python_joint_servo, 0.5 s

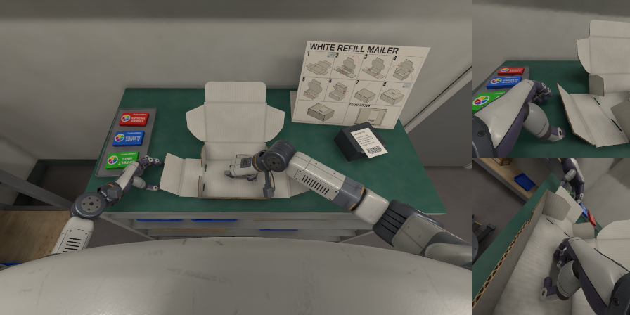R joints 25 28 -58 98 52 -54 -34, 425 -17 799, 9 -1 -100, 15 99 0, 29, tips 16 16 107, 16 77 107, 6 44 74, -10 40 66, -22 39 59. L joints -26 26 9 106 76 -34 -9, 421 272 840, 25 -64 -73, -97 -17 -19, 74, tips 15 -2 124, 21 -91 126, 4 -91 125, -13 -92 122, -28 -93 108. Torso joints 791. Base. Head 0 60. Camera 116 0 1486, 50 0 -87, 0 -100 0
right.servo_j([0.440, 0.497, -1.017, 1.718, 0.900, -0.940, -0.598])
right.gripper.move(0.029)
right.move_thumb(0.016, 0.016, 0.107)
right.move_index(0.016, 0.077, 0.107)
right.move_middle(0.006, 0.044, 0.074)
right.move_ring(-0.010, 0.040, 0.066)
right.move_little(-0.022, 0.039, 0.059)
left.servo_j([-0.449, 0.456, 0.158, 1.858, 1.325, -0.591, -0.158])
left.gripper.move(0.074)
left.move_thumb(0.015, -0.002, 0.124)
left.move_index(0.021, -0.091, 0.126)
left.move_middle(0.004, -0.091, 0.125)
left.move_ring(-0.013, -0.092, 0.122)
left.move_little(-0.028, -0.093, 0.108)
torso.move(0.791)
base.move(0.000, 0.000, 0.000)
head.move(0.001, 1.046)

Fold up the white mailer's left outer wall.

right.servo_j([0.437, 0.492, -1.022, 1.692, 0.903, -0.926, -0.614])
right.gripper.move(0.030)
right.move_thumb(0.016, 0.017, 0.106)
right.move_index(0.016, 0.079, 0.108)
right.move_middle(0.006, 0.044, 0.075)
right.move_little(-0.021, 0.039, 0.059)
left.servo_j([-0.435, 0.292, 0.161, 1.759, 1.720, -0.608, -0.749])
left.move_middle(0.004, -0.092, 0.125)
